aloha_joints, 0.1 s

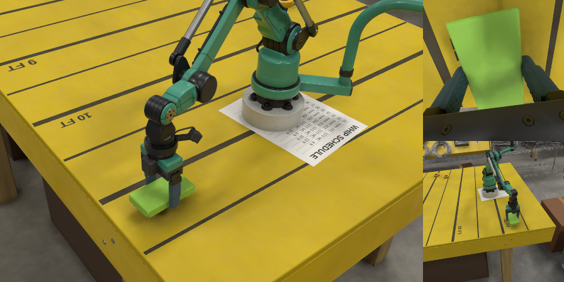R joints 29 45 130 0 90 11, 346 -189 39, 0 0 -100, 64 77 0, 59. Camera 1029 -29 696, -79 -9 -61, -14 99 4
[0.499, 0.782, 2.264, 0.001, 1.574, 0.197, 0.78]

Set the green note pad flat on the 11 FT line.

[0.504, 0.744, 2.241, 0.001, 1.575, 0.192, 0.65]
